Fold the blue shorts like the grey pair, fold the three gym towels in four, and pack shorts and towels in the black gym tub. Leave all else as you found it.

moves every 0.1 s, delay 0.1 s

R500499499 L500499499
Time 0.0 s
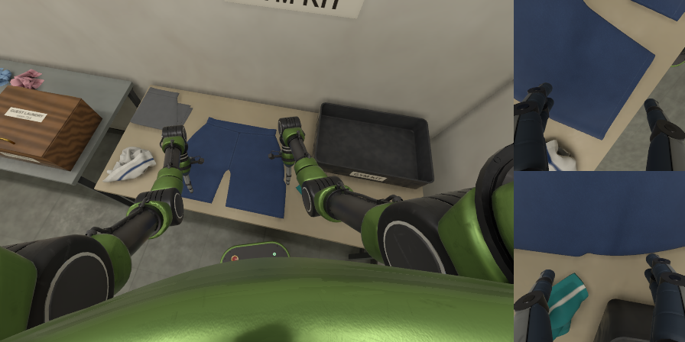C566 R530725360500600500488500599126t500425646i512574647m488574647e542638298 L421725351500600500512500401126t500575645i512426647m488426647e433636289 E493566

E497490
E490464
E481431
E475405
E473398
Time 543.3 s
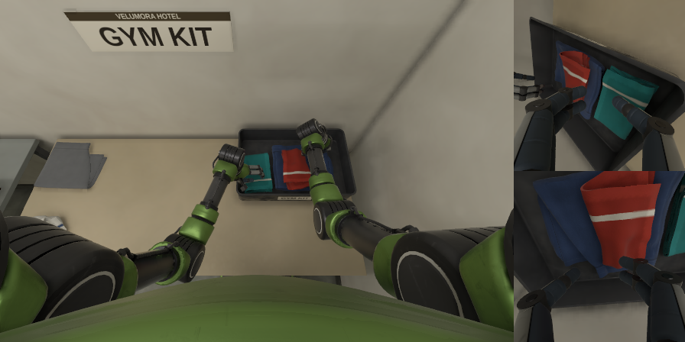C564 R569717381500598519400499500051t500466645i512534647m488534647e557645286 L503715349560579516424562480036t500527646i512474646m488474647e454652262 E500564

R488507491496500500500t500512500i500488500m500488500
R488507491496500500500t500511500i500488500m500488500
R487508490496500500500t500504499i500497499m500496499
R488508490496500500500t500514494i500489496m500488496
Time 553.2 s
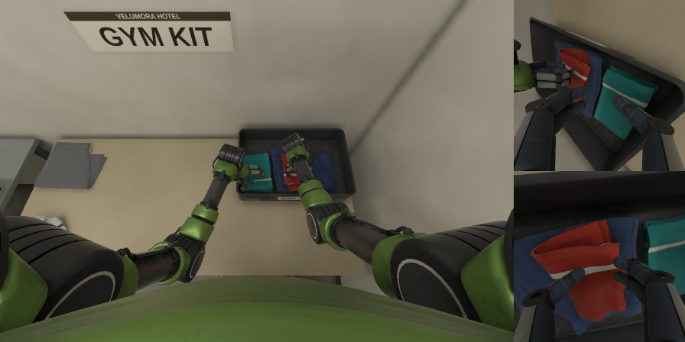C564 R551732362489599497401489502040t500470645i512528647m488528647e553647283 L503715349560579516424562480036t500527646i512474646m488474647e454652262 E500564

R521485502503502508500
R521486502502502508500
R521487502501502509500
R521488503501502509500
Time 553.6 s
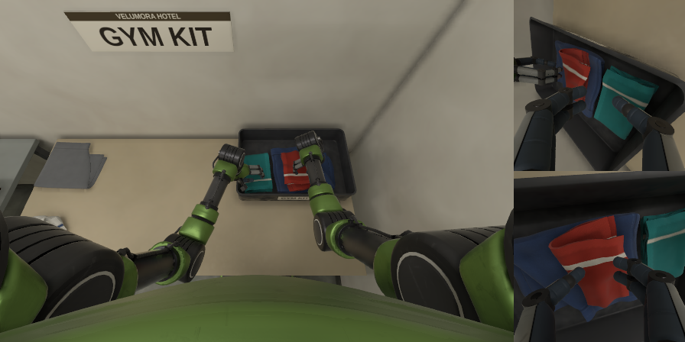C564 R558726363479598501402479504040t500471645i512528647m488528647e557648279 L503715349560579516424562480036t500527646i512474646m488474647e454652262 E500564

R522489503501501509500
R522489504501501509500
R523489504501501509500
R524490504501502509500
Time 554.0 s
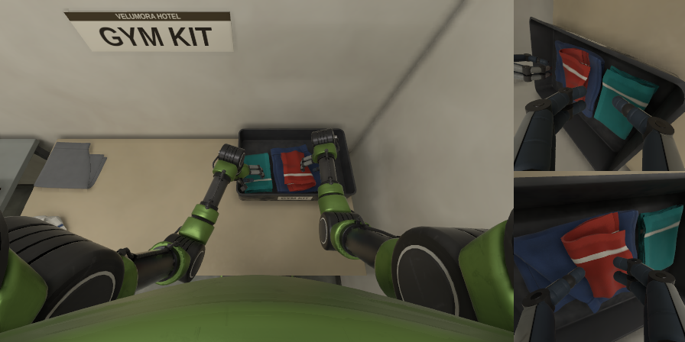C564 R566723364469595502405469506040t500471645i512528647m488528647e561648278 L503715349560579516424562480036t500527646i512474646m488474647e454652262 E500564

R525491504501502509500
R525492504500502509500
R525493505500502509500
R523494505501502508500
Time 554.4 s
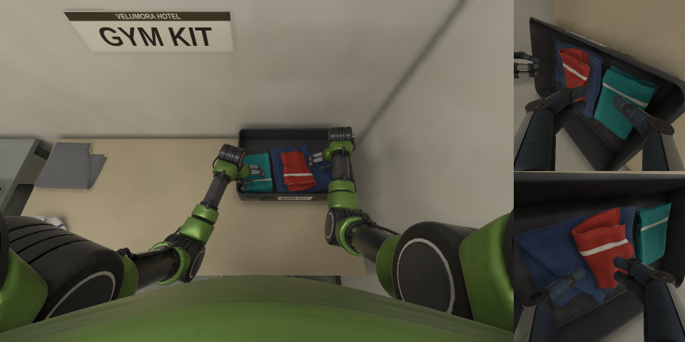C564 R574720366458591504409458507040t500471645i512528647m488528647e565647281 L503715349560579516424562480036t500527646i512474646m488474647e454652262 E500564

R521496504501501507500
R518497503501501506500
R514497503500501505500
R510498501500501503500
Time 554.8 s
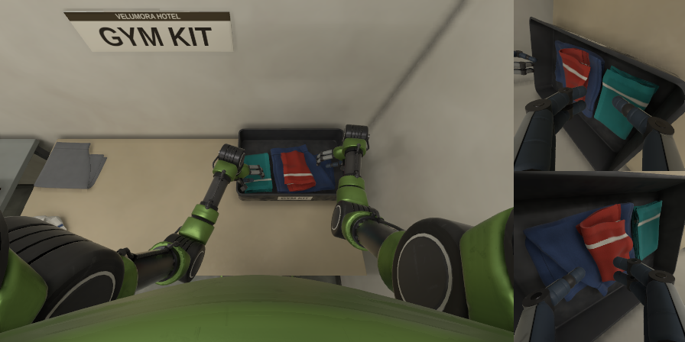C564 R580718368451587505413451508040t500471645i512528647m488528647e570645284 L503715349560579516424562480036t500527646i512474646m488474647e454652262 E500564

hold
R502499500
hold
hold
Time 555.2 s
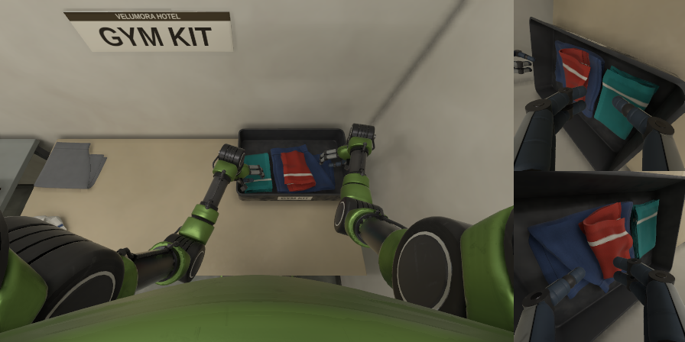C564 R584718368448585506415448509040t500471645i512528647m488528647e571645286 L503715349560579516424562480036t500527646i512474646m488474647e454652262 E500564

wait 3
R499499498
R498499498
hold
hold
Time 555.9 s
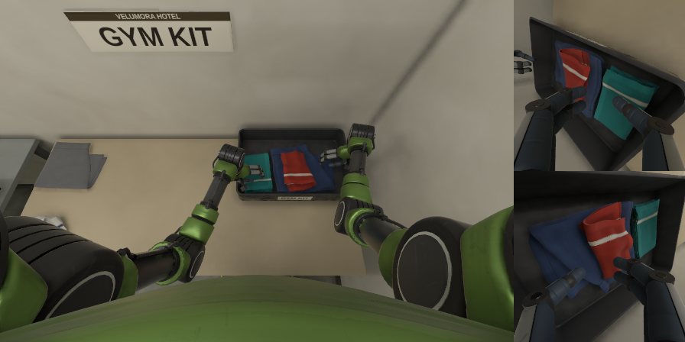C564 R584718368448585506415448509040t500471645i512528647m488528647e571645286 L503715349560579516424562480036t500527646i512474646m488474647e454652262 E500564

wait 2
L499499499
R500498499e501504501 Le500504502
Re500509500 Le500509501
Re500515499 L499499499e500514501
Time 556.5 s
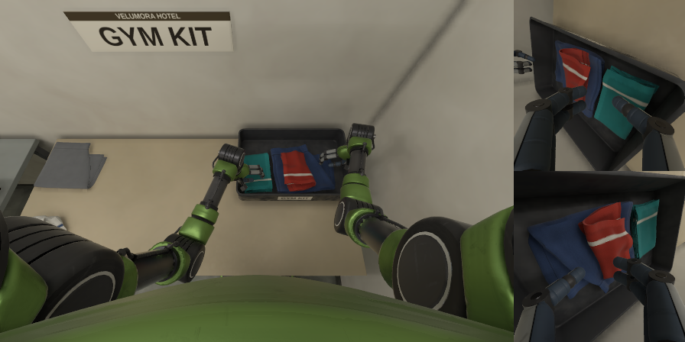C564 R584717368448585506415448509040t500471645i512528647m488528647e571645286 L503715349560579516424562480036t500527646i512474646m488474647e454652262 E500564

Re500518499 Le500517501
Re500520499 Le500520502
Re500523500 Le501522502
Re500525500 Le501524502
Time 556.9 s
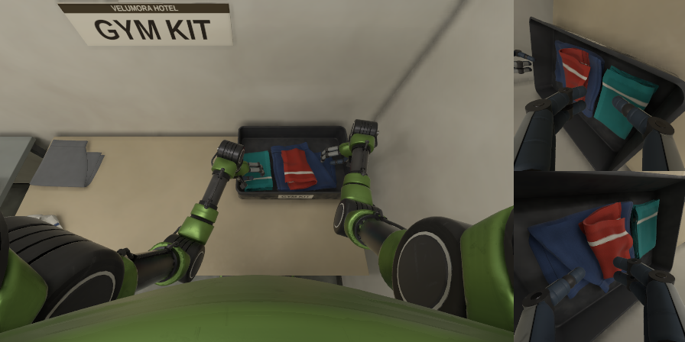C564 R583711371448585506415448509040t500471645i512528647m488528647e570644288 L502708352559579516424562480036t500527646i512474646m488474647e453651265 E500564

Re500526501 Le501525503
Re501526501 Le501526504
Re501526502 Le501526504
Re501525502 Le502525505
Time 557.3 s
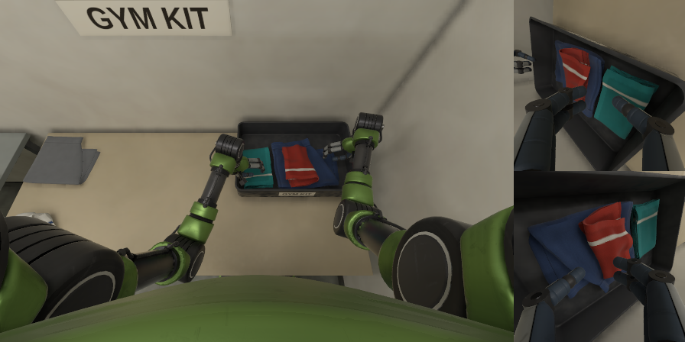C564 R577703366448585506415448509040t500471645i512528647m488528647e564645282 L496700347559579516424562479036t500527646i512474646m488474647e447652260 E500564

R499499499e501523503 Le502523505
R499499499500500501500e501520503 Le502521505
Re501517503 L500500499e502518505
Re501514503 Le502514505
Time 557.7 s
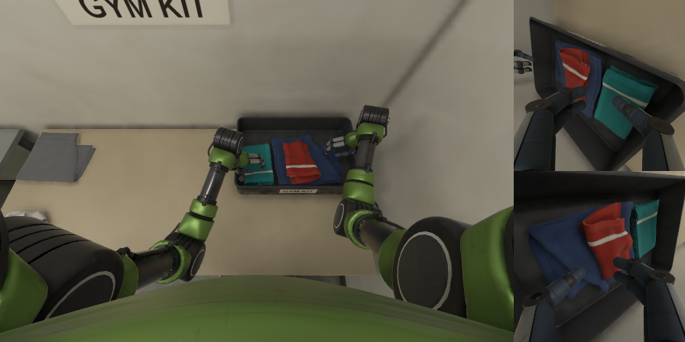C563 R581695371448585506416447510040t500471645i512528647m488528647e567645287 L500692352560579516424562480036t500527646i512474646m488474647e450652267 E500564

hold
R499500499e501506503 Le501507503
hold
R499500499
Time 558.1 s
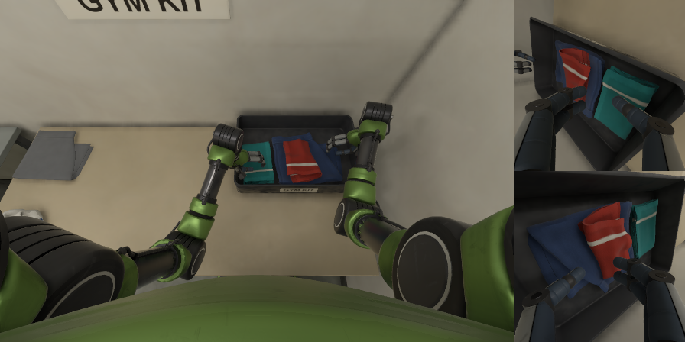C564 R576692368447585505416447508040t500471645i512528647m488528647e565646285 L496689348559579517424562479036t500527646i512474646m488474647e449653262 E500564

hold
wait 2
L502501501500501500500t500498500i500501500m500501500
L505502503t500494498i500504499m500504499
L510504507499503500500t500497500i500502500m500502500
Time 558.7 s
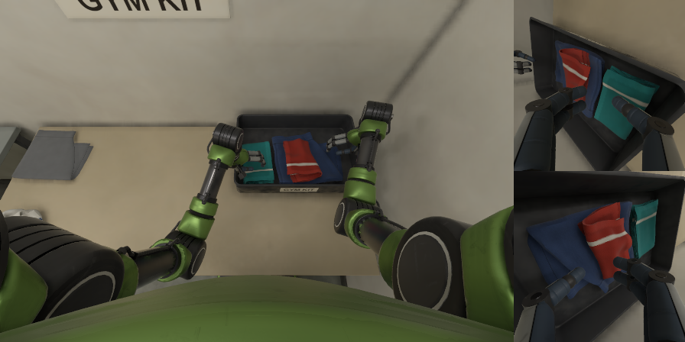C564 R576691368447585505416447508040t500471645i512528647m488528647e565646285 L496689348559579516424562479035t500526645i512474646m488474646e449653263 E500564

L514506509498503500500t500501500i500500501m500500501
L519508512498505500500i500499501m500499501
L522510513498505500500i500499500m500499500
L524512514498506500500
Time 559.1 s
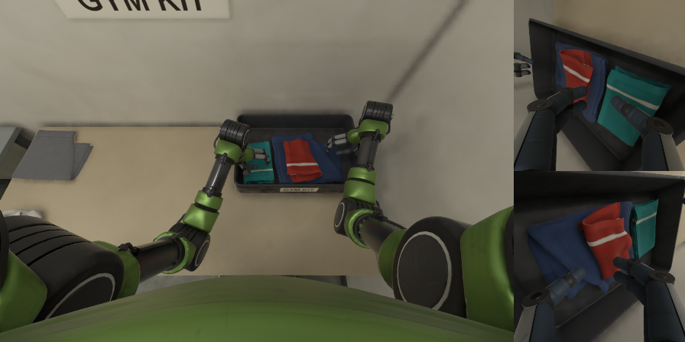C564 R576691368447585505416447508040t500471645i512528647m488528647e565646285 L502691352560579512423561481034t500526645i512475647m488475647e451652268 E500564

L523513514498506500500
L523514513499506500500
L522514512499506500500
L522515511498506500500
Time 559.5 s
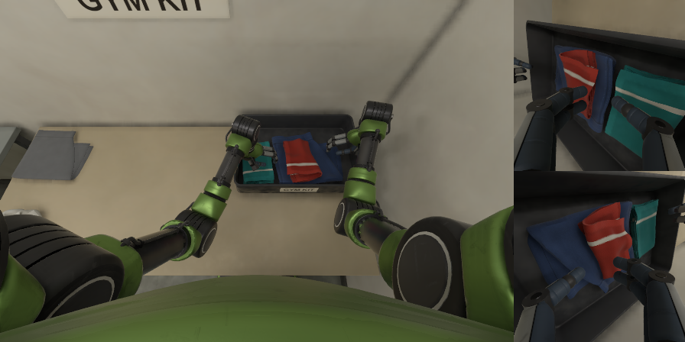C564 R576691368447585505416447508040t500471645i512528647m488528647e565646285 L510696357561579506422561485034t500526645i512475647m488475647e455649276 E500564

L521516511498506501500
L521517510498506501500
L521518510498507501500
L520520510498507500500
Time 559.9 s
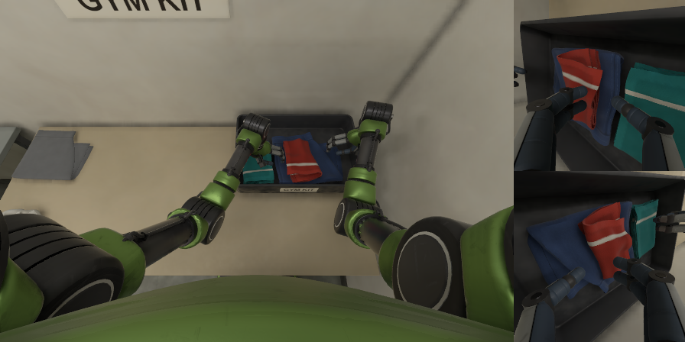C564 R576691368447585505416447508040t500471645i512528647m488528647e565646285 L518702361560580499420560490034t500526645i512475647m488475647e460645283 E500564

L520521510497507500500
L520522508497507500500
L519521506498507501500
L517519504
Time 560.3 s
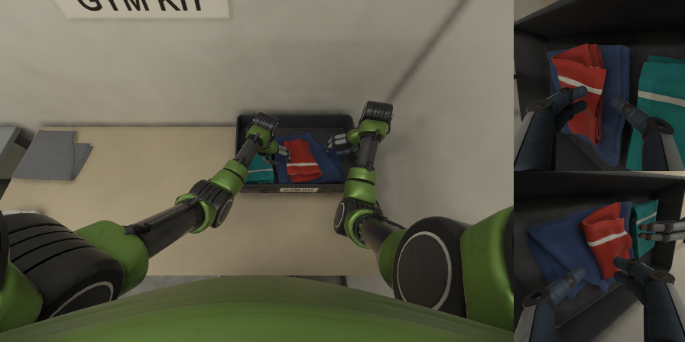C564 R576691368447585505416447508040t500471645i512528647m488528647e565646284 L525709364560580491420559495034t500526645i512475647m488475647e466639293 E500564

L514516502
L511512501500500500500
L508509500
R499499499
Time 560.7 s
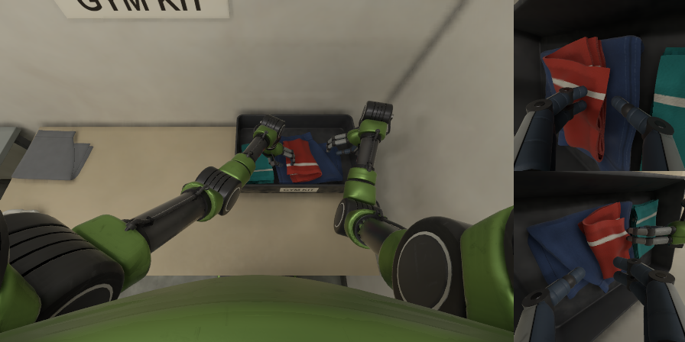C564 R576691368447585505416447508040t500471645i512528647m488528647e565646284 L530715365559580488419559496034t500526645i512475647m488475647e472632299 E500564

hold
hold
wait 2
L500500498
L501501499
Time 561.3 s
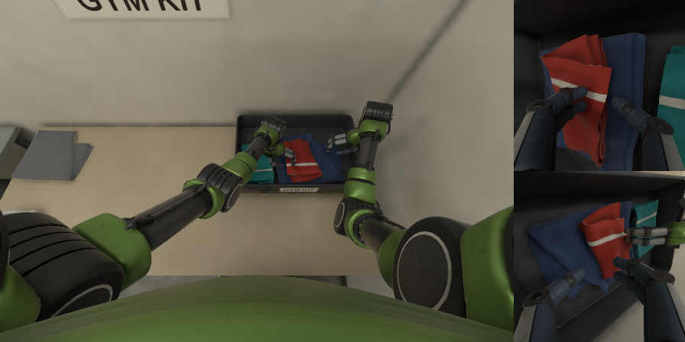C564 R576691368447585505416447508040t500471645i512528647m488528647e565646284 L531716365559580489419559496034t500526645i512475647m488475647e473630301 E500564

L503501499
L504501499
L506500498
L506499497
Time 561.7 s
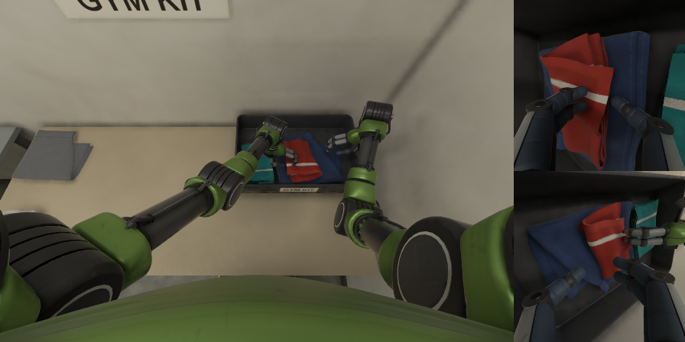C564 R576691368447585505416447508040t500471645i512528647m488528647e565646284 L532717365559580489419559496034t500526645i512475647m488475647e474629302 E500564

L507498497
L506498496
L505498496
L504498495
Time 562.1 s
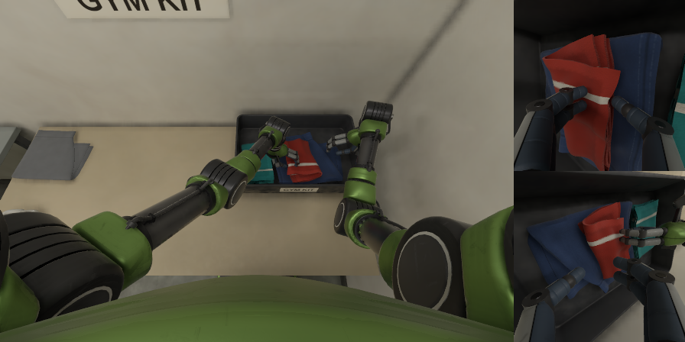C564 R576691368447585505416447508040t500471645i512528647m488528647e565646284 L535717365559580489419559496034t500526645i512475647m488475647e476628302 E500564

L503498495
L503498493
L502498492
L502497491
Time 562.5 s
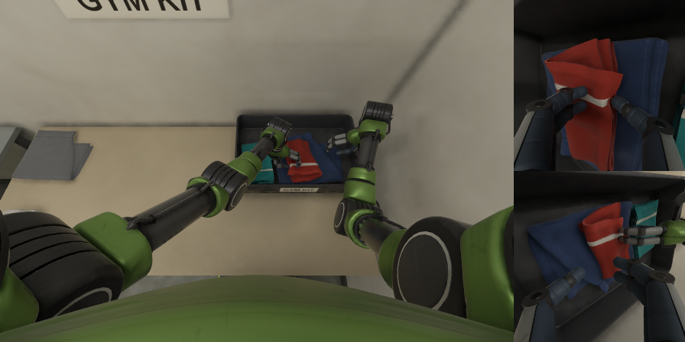C564 R576691368447585505416447508040t500471645i512528647m488528647e565646284 L536717363559580489419559496034t500526645i512475647m488475647e476629301 E500564

L501497492
L501497494
hold
hold
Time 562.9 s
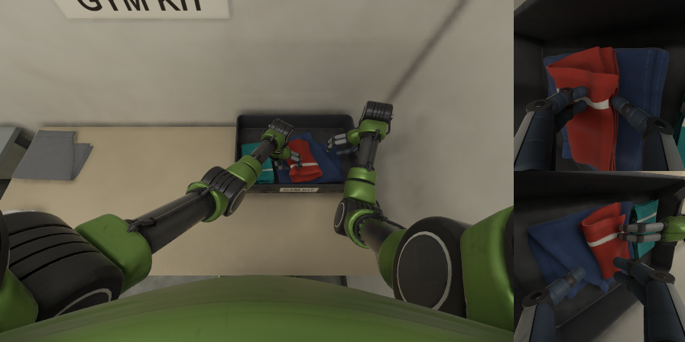C564 R576691368447585505416447508040t500471645i512528647m488528647e565646284 L537716361559580489419559496034t500526645i512475647m488475647e476631299 E500564

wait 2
L499498498
L499496498
L500495497
L500494497
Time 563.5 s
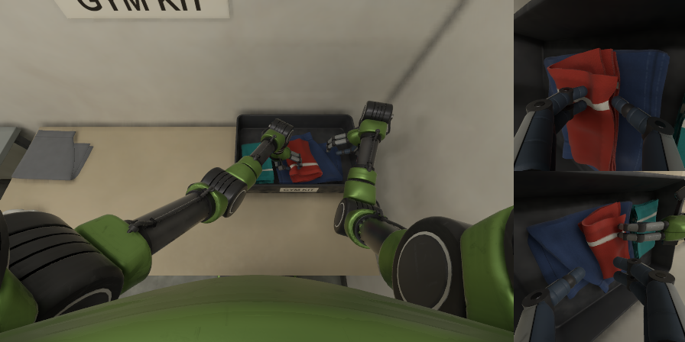C564 R576691368447585505416447508040t500471645i512528647m488528647e565646284 L537716361559580489419559496034t500526645i512475647m488475647e475631298 E500564

L501494497
L500495497500501500500
hold
L499498498
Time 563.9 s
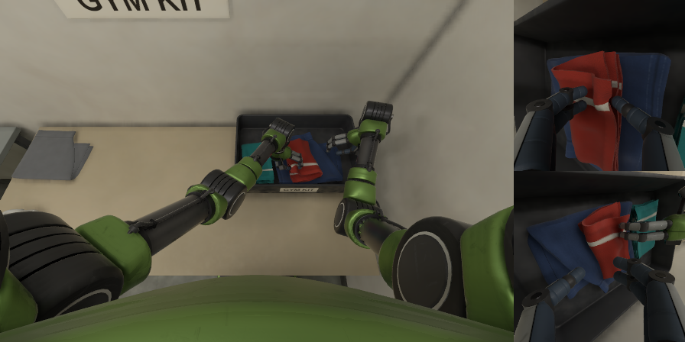C564 R576691368447585505416447508040t500471645i512528647m488528647e565646284 L538714360559580488419559497034t500526645i512475647m488475647e475632297 E500564

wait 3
Lt500497500i500504500m500504500
L499498498t500496500i500505500m500505500
Lt500496500
L498497498t500496500i500505500m500505500
